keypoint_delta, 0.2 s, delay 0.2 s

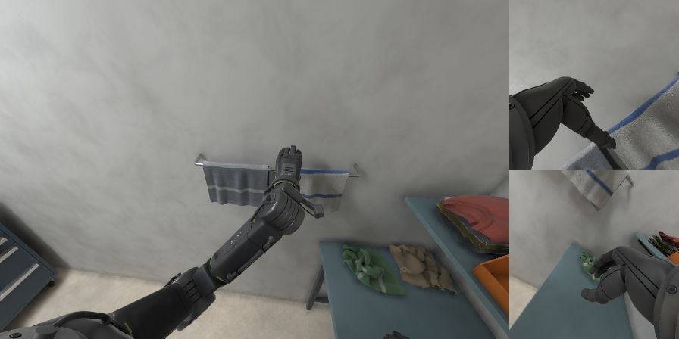R 324 616 109, 6 96 26, 22 -26 94, 30, tips 12 18 105, 18 60 105, 3 60 105, -11 61 103, -24 63 92. L 113 301 444, 20 59 78, -14 81 -57, 81, tips 13 11 103, 18 -90 104, 3 -90 105, -10 -90 102, -23 -88 85. Base. Head 20 34. Camera 1629, 0 57 82, 100 0 0

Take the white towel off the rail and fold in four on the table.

R500500501500500499500500499t500500500m500500500r500500500l500500500 L500500500t500500500i500500500m500499501r500500500l500500500 B490492536 E499500
